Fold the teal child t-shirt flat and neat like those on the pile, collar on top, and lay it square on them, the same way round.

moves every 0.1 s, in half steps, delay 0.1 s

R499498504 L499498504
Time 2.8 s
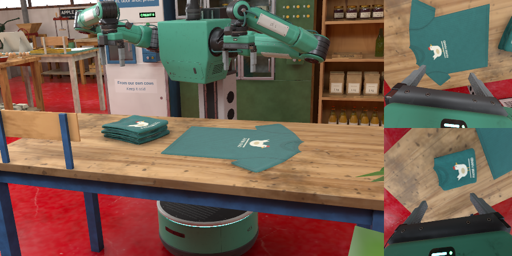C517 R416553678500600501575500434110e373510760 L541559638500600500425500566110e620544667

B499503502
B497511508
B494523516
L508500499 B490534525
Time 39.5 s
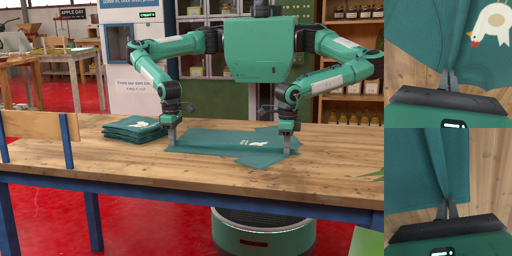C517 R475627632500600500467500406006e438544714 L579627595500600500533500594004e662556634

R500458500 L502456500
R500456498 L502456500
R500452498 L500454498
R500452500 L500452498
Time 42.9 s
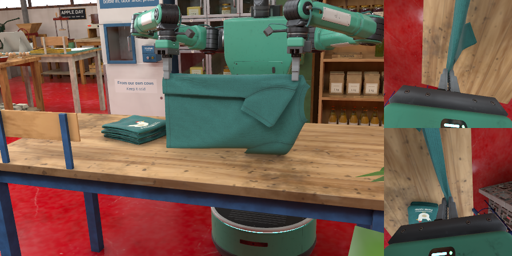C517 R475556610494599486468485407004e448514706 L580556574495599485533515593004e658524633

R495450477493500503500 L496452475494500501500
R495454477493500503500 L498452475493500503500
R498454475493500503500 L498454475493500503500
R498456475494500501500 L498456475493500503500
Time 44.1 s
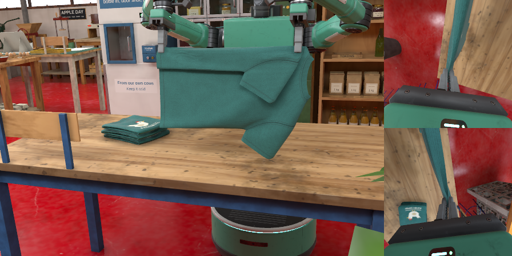C517 R473534596491597476469474409004e460505698 L578533559491597476532526591004e645513634

R500492500498500502500
hold
hold
hold
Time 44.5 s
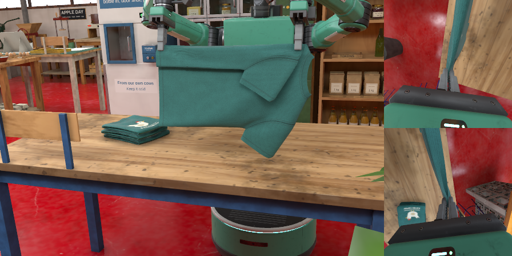C517 R473533595491596475469473409004e461505698 L578533559491596475532527591004e645513634

hold
R497498504
hold
hold
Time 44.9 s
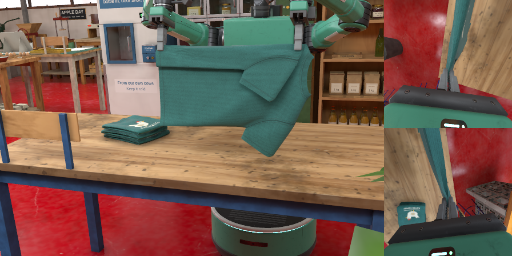C517 R473533595491596475469473409004e461505698 L578533559491596475532527591004e645513634

hold
hold
hold
hold
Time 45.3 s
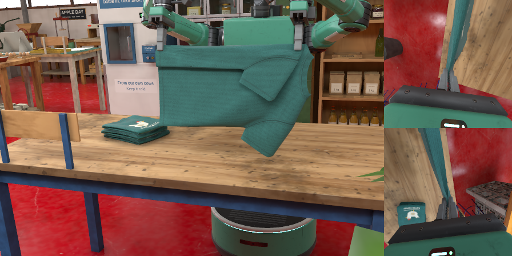C517 R473533595491596475469473409004e461505698 L578533559491596475532526591004e645513634

hold
hold
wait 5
R494502487500502500500 L494500487
R490506472 L488504472
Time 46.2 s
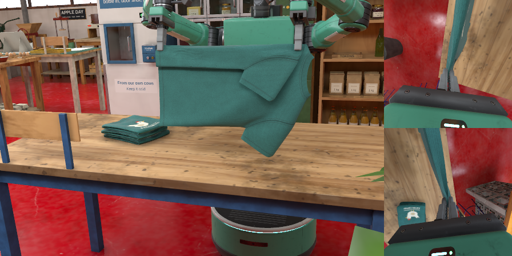C517 R473533595491596475469473409004e462505697 L578533559491596475532527591004e644513634

R487510464 L485510463
R487512468498500500500 L487512466
R489510476 L490512474498498502500
R492510485496500501500 L494510485
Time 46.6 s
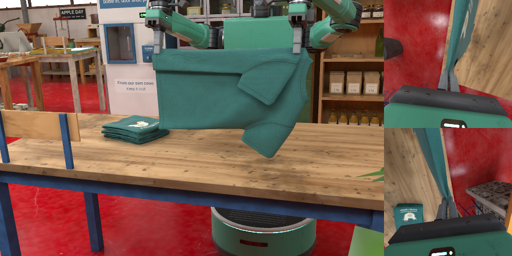C517 R470535588492597475468474409004e468507692 L575535551491597475532526591004e634513634

R497514495 L499512496496500501500
R503518507 L501516506
R507522519 L507522519
R509524532 L511524532
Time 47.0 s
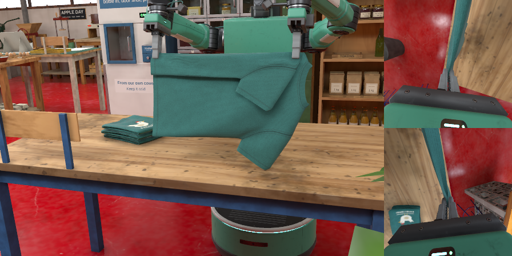C517 R470539587491596474468472409004e465509693 L574539550491596473531528591004e638516633

R514526543498500502500 L516526543498500502500e557518496
R517528549e455506534 L517526549e561516501
R517528549498500500500 L519528549
R515530547498500500500 L517530547500500500500
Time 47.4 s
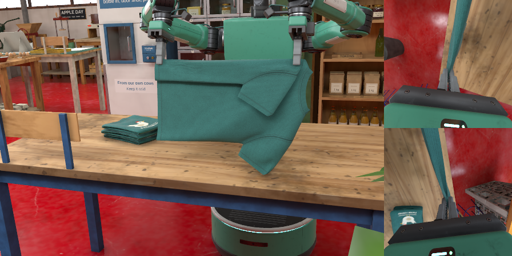C517 R472545595490596473468471410004e455510701 L577545558490596472531529590004e651519633

R514534543498500500500 L516532543498500500500
R514534541498500500500 L514534543
R514534541 L514534543498500502500
R514534543498500500500 L514536543
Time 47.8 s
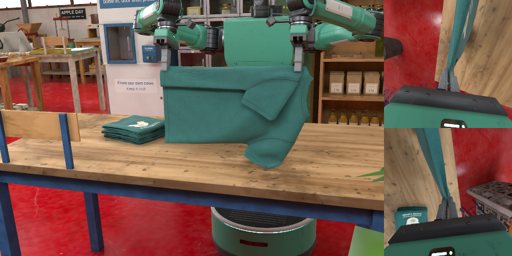C517 R475552603490595471468470410004e448513707 L580552567490595471531530590004e661524634

R516536543 L516536541498500502500
R516536543498500502500 L516536543
R514538543498500502500 L516536543
R514538544 L516536545498500500500e531512509
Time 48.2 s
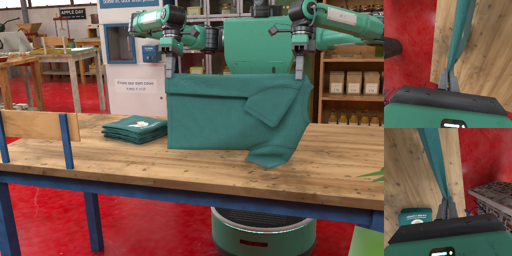C517 R479560612489595470468468411004e442516713 L583560575489595470531532590004e670529635

R515538547498500500500 L516536545
R515536549 L515536547498500502500
R517536549498500502500 L517536549498500502500
R516532545498500502500 L517532547
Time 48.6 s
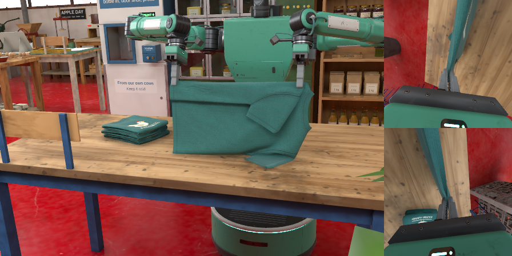C517 R481568621489594469468467411004e438519718 L586568584489594469530533589004e678532638

R510520530e492504511 L512520530
R504506513
hold
hold
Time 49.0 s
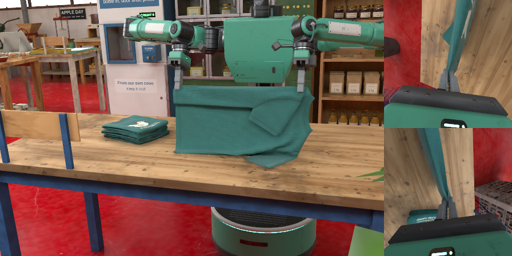C517 R483572626489594468469466411004e436519720 L588572589489594468531533589004e680533639

hold
hold
hold
hold
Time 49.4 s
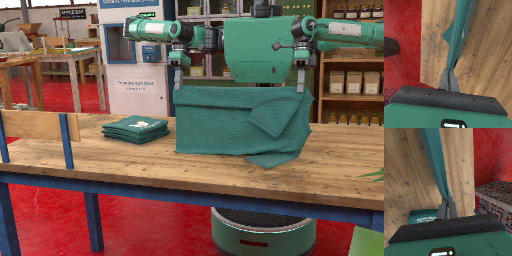C517 R483572626489594469469467411004e436519720 L588572589489594469531533589004e680533639

hold
hold
hold
hold
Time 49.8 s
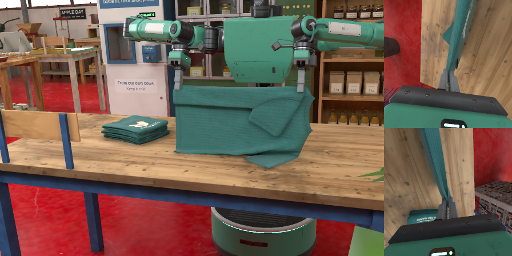C517 R483572626489594469469467411004e436519720 L588572589489594469531533589004e680533639

hold
hold
hold
hold
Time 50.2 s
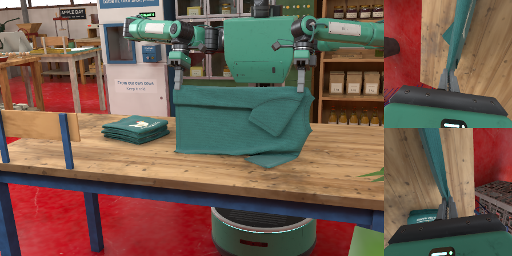C517 R483572626489594469469467411004e436519720 L588572589489594469531533589004e680533639

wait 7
R505512521498500500500 L507512521498500502500
R510526540496500499500 L515528539496500501500
R515534551 L519536549
R517532551498500502500 L519534551496500499500
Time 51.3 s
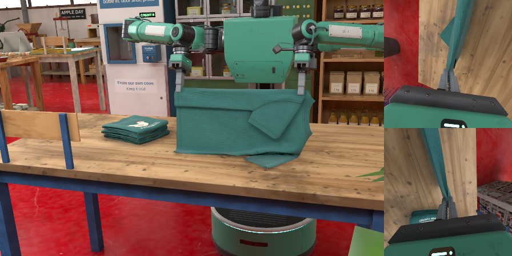C517 R485577632489594467469465412004e434521724 L590577595488594467530535589004e685536641

R517534549498500502500 L519534549
R517536549 L519534547e524508514
R517536549498500500500 L517534549498500502500
R517536549498500502500 L517534549
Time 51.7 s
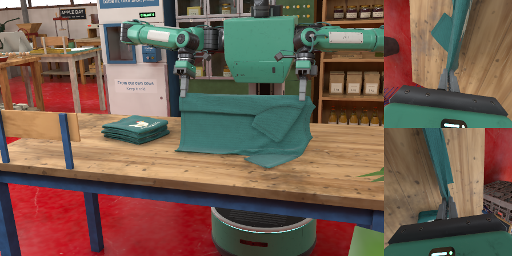C517 R489584642488593466469464412004e431525728 L594584605488593465530537588004e691538644

R515536547498500502500 L517536547498500502500
R516536545e490512515 L516536545
R516536545498500500500e492512513 L516538545498500500500
R514536544496500501500e492512513 L516536543496500499500
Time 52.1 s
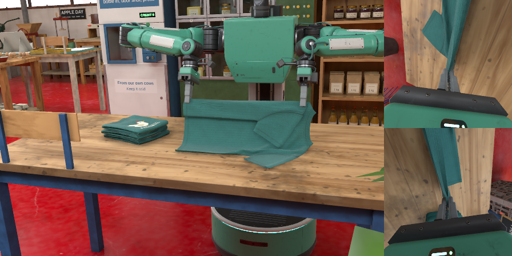C517 R492592651488593464469462413004e429527731 L597592614487592464530538587004e695542647

R514536543e495518507 L514536543
R514538541498500502500 L514536541498500502500
R513538538 L513536538498500502500
R513536538496500501500 L513536538496500501500
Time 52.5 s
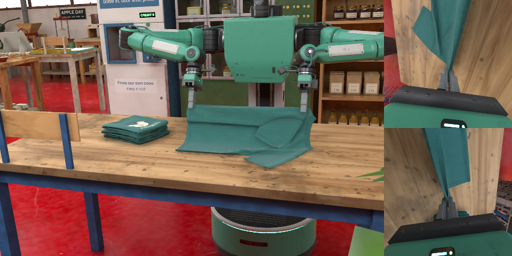C517 R495600659487592463470461413004e428531733 L600600622487592462530540587004e699545650

R513536538 L513536536
R513534538 L513534536
R511534536498500500500 L513534534498500502500
R511534534 L511532532
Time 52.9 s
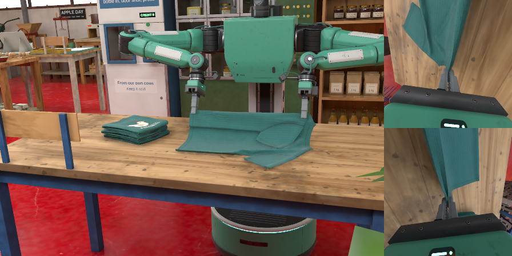C517 R497608666487591461470459414004e427536735 L602608630486591461530542586004e702549653

R511532532498500502500 L511532532
R510530530e498514498 L511530532498500500500
R510530530498500502500e500514498 L512530530e503510507
R510530530 L510528530498500502500
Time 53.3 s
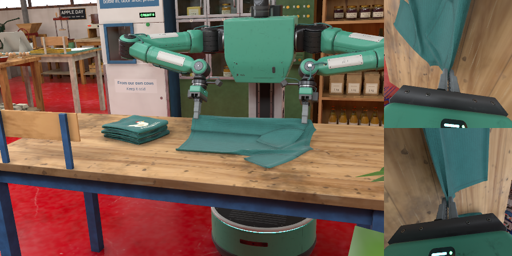C517 R500614672486591460470458414004e427540735 L605615636486590460530543585004e704552655

R510528528 L508528527498500502500
R508526526498500500500 L508528526
R507524523 L509524524498500500500
R507524523498500502500 L509522524
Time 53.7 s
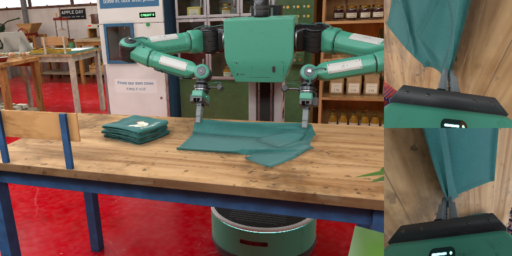C517 R501620677486590459470457415004e427544735 L606621641485590459530544585004e705555656

R507522523 L507520521
R505518519 L506518517
R502510510 L504510511
hold
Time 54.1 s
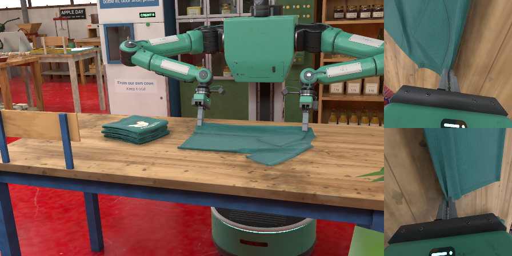C517 R503624681486590459470456415004e427547735 L607624644486590459530544585004e705557657

hold
L500498502
hold
R500498502498500500532 L500500502498500500532
hold
R501500504500500500500
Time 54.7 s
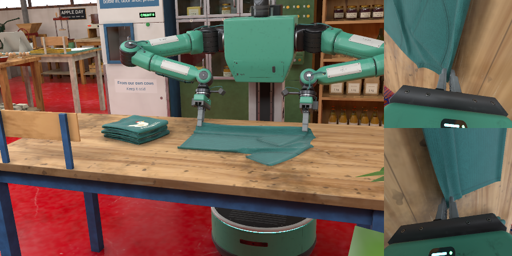C517 R502624681486590458470456415028e427548735 L607625644486590458530544585030e705557657

hold
R502498502 L502496502502500500500
R501488506504500499500 L503488507504500499500
R502480510509500497500 L502480510509500497500
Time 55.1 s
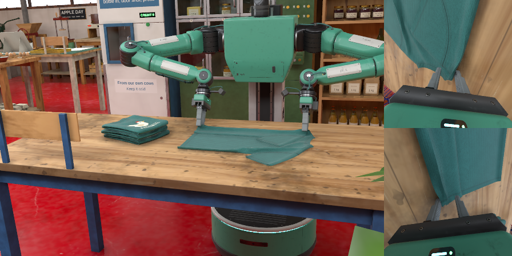C517 R503624681486590459470456415036e427547735 L608624644486590459530543585036e706556657

R502472510511500496500 L502472512513500496500
R503468509515500494500e500466498 L503468509515500494500
R501462504519500493500 L504464503517500492500
R500460498521500493500 L500462500521500493500e488472486
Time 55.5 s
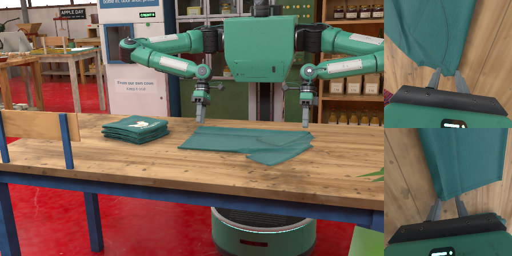C517 R503619683489594468469466411036e427541735 L608619646489594467531535589036e705553656

R497460493519500493500 L499458496519500493500e486466484
R495462491517500494500 L497462491517500494500e488476488
R494464487515500496500 L494466485515500494500e488482486
R495468479513500496500 L493468479513500496500
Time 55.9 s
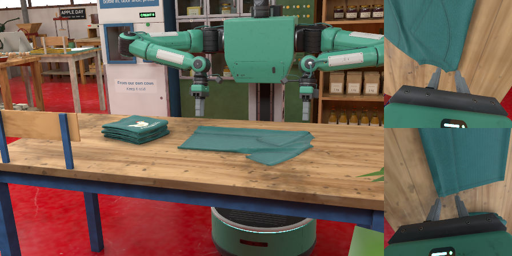C517 R502611681494598480468479408036e427534735 L608611644493598480532521592036e703547653

R493476477509500497500 L491474478509500497500
R491478478506500499500 L493478479506500499500
R496488489 L496488487502500498500
R498494498
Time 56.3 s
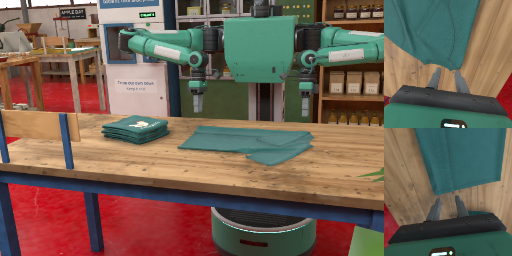C517 R501606676495599487467486407036e428532734 L606606640495599487532514594036e701545651

hold
R500498502
hold
hold
hold
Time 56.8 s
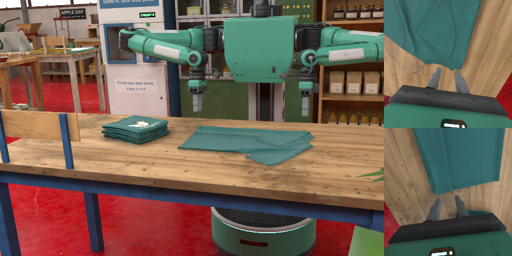C517 R501606676495599487467486407036e427532734 L606606639495599486532515593036e701545651

hold
L500500502
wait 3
R497498491500500498500 L491498491502500500506
R494500483 L481496477
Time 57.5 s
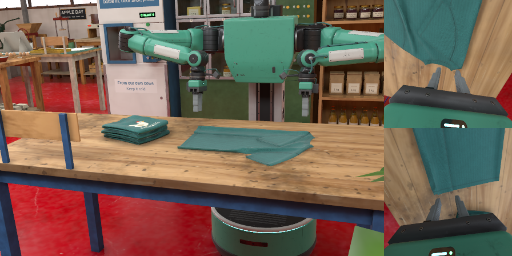C517 R501606676496599487467486407036e428532734 L605606639495599487532514594037e700546651

R492500474502500498500 L472496468502500498500
R490502470 L471498463502500498500
R489500468502500500500 L468498459
R489502466502500500500 L466498455502500500500
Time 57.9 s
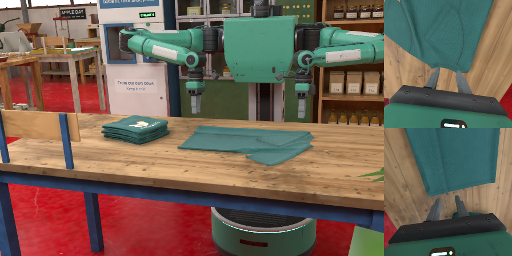C517 R499606669496599488467488406036e428533732 L599606631496599489533512594042e693546646

R489502462502500498500 L463500452502500498500
R488504460504500499500 L459502449504500499500
R486506457504500499500e512498475 L457504447e448498472
R486506457 L458506445502500498500
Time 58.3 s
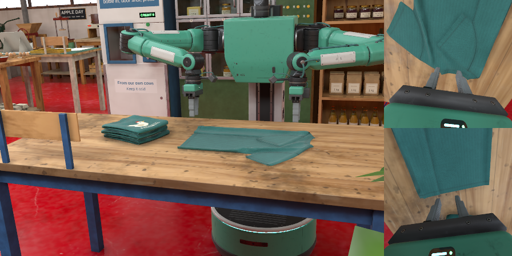C517 R496607661497600492467491406036e430533727 L591607620497600491533509594042e684546641

R486508456502500498500 L456508443502500498500
R486512456 L454510443504500501500
R486516456504500499500 L454514443504500501500
R485516453 L454518443502500498500
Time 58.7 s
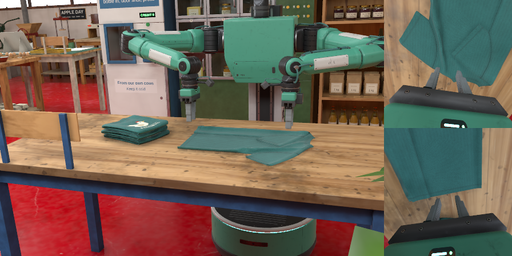C517 R493610651498600494467494406036e433534722 L582609608498600494533506594042e672548636

R484518455502500498500 L454522443502500498500
R486522457502500498500 L456522443502500500500e432508482
R488522458504500499500 L458524445502500500500
R488522458 L459524447502500500500
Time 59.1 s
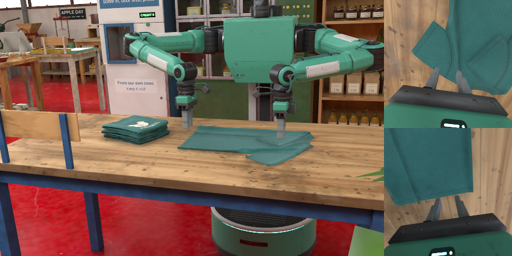C517 R490615642500600497467497406036e436537717 L572614595499600497533503594042e659550632

R488522460502500500500e521510469 L461526450502500498500
R489522464502500500500 L465526452502500498500
R491522466 L468526459
R490522470502500498500 L471524463502500500500
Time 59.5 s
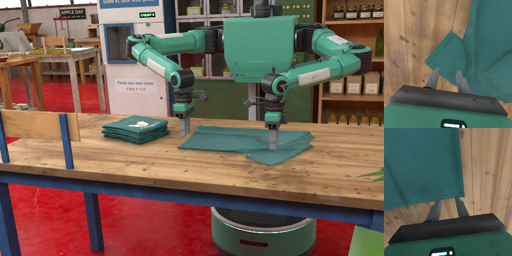C517 R487620634500600499467499406036e440540711 L565620585500600499533501594042e645553631

R492516473 L473518466
R493512479 L478516472
R498508490 L486510484500500500500
R500502498
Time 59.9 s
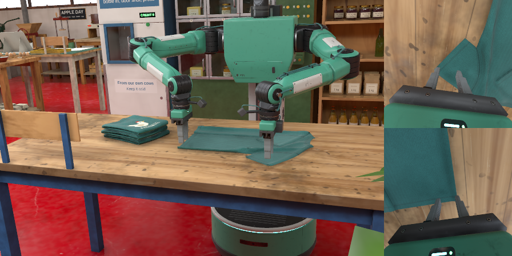C517 R486623629501600500467500406036e442542708 L560624579500600500533500594042e636555631

hold
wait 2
L502498502
R502498500 L502496502
R502496500
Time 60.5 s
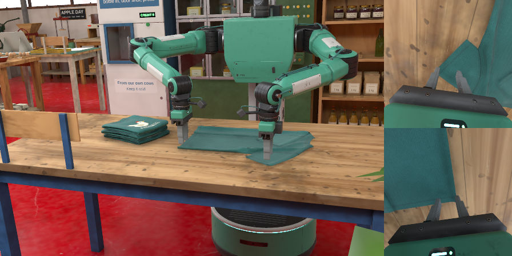C517 R486623629501600499467500406036e442542708 L560624579500600500533500594042e636555631

hold
hold
hold
R502504502 L508504499
R502510502 L517512492
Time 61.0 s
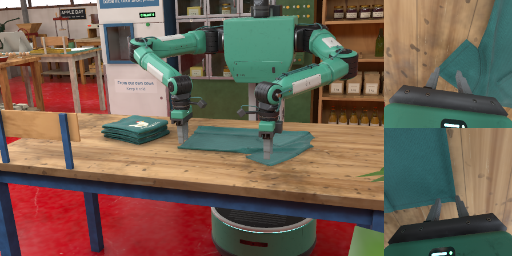C517 R486623629501600499467500406036e442542708 L560624579500600500533500594042e636555631

R502518500502500500500 L522518491
R502522500 L513520496
R502522502 L504520501
R500520502500500502500 L500518502
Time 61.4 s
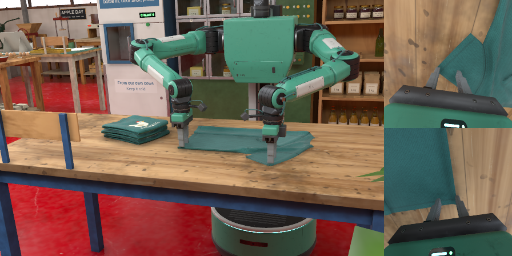C517 R486627628501600500467501406036e443544707 L563628577500600500533500594042e637558631

R500516502 L500514502
R502512502 L502512502
L502510502
R502508502 L502508502
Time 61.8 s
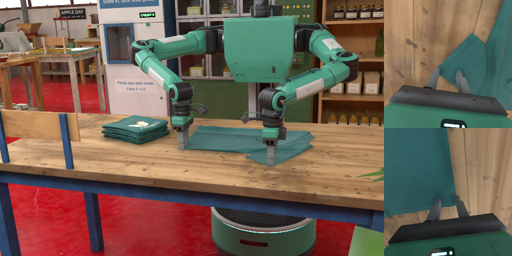C517 R486629629500600500467500406036e444545706 L563629577500600500533500594041e637558631

R502506502
L502506502
hold
R502504502
L502504502
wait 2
R502504502500500500494 L501504504500500500493
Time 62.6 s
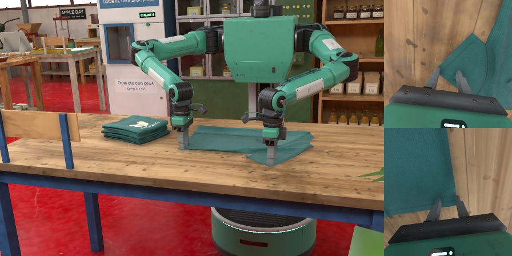C517 R486629629500600501467500406036e444545706 L563629577500600500533500594042e637558631

R501504504
R503504507 L503504507500500500495
R503502507498500500497 L503506509
R503504507500500500492 L503506509500500500496
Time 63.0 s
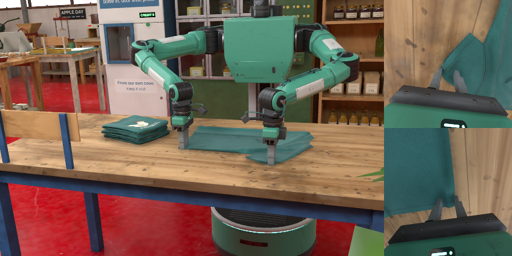C517 R486629629500600500467500406027e443545707 L563629578500600500533501594030e638558631

L505504509
R501504504500500500497 L505504507500500498494
R501504506 L505506507
R501504506500500500497 L503506507500500500496
